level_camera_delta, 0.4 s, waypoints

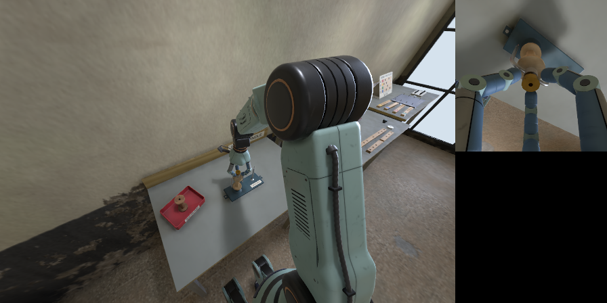R 50 567 467, -1 100 1, 79 0 62, 30, tips 0 -23 146, 19 12 146, -20 11 147. Base. Head -32 43. Camera 735, 0 68 73, 100 0 0

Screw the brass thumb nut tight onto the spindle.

R500499500501396499499t500501500i500500500m500500500 B500500500 E500500
